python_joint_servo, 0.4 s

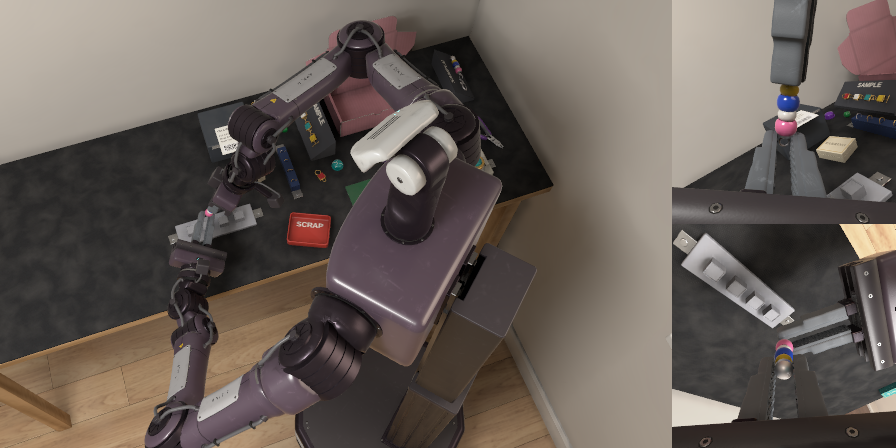R joints 76 33 -83 112 -74 -33 150, 484 -24 205, 42 20 -88, -22 97 12, 15. L joints 43 43 -94 87 26 29 -151, 505 -3 148, 41 -91 3, -81 -38 -45, 11. Torso joints 859. Base. Camera -70 465 1521, 21 -39 -90, -87 -50 2
right.servo_j([1.322, 0.568, -1.455, 1.960, -1.294, -0.577, 2.626])
right.gripper.move(0.015)
left.servo_j([0.743, 0.752, -1.637, 1.512, 0.447, 0.505, -2.639])
left.gripper.move(0.011)
torso.move(0.859)
base.move(0.000, 0.000, 0.000)

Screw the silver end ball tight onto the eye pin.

right.servo_j([1.324, 0.566, -1.455, 1.960, -1.296, -0.576, 2.629])
right.gripper.move(0.025)
left.servo_j([0.741, 0.751, -1.636, 1.511, 0.450, 0.507, -2.640])
left.gripper.move(0.000)
